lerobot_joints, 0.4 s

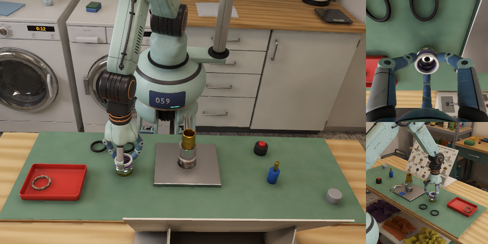R joints 15 32 104 3 37 -76, 464 -127 63, -1 0 -100, 50 86 -1, 49, tips 0 -32 146, 27 16 146, -29 17 146. Torso joints 280. Base. Camera 1176 -7 764, -79 5 -62, 3 100 5
{"j1.pos": 14.5, "j2.pos": 32.5, "j3.pos": 103.6, "j4.pos": 2.6, "j5.pos": 36.9, "j6.pos": -76.3, "grip.pos": 34, "thumb_x.pos": 0.0, "thumb_y.pos": -31.7, "thumb_z.pos": 146.4, "index_x.pos": 27.4, "index_y.pos": 15.6, "index_z.pos": 146.3, "middle_x.pos": -29.3, "middle_y.pos": 16.6, "middle_z.pos": 146.4, "t1.pos": 280.0, "forward.pos": 0.0, "left.pos": 0.0, "turn_left.pos": 0.0}

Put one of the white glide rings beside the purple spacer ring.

{"j1.pos": 14.5, "j2.pos": 32.5, "j3.pos": 103.6, "j4.pos": 2.7, "j5.pos": 36.8, "j6.pos": -76.3, "grip.pos": 45, "thumb_x.pos": 0.0, "thumb_y.pos": -40.2, "thumb_z.pos": 146.6, "index_x.pos": 34.4, "index_y.pos": 20.2, "index_z.pos": 146.9, "middle_x.pos": -35.9, "middle_y.pos": 20.4, "middle_z.pos": 146.6, "t1.pos": 280.0, "forward.pos": -0.1, "left.pos": 0.0, "turn_left.pos": 0.0}
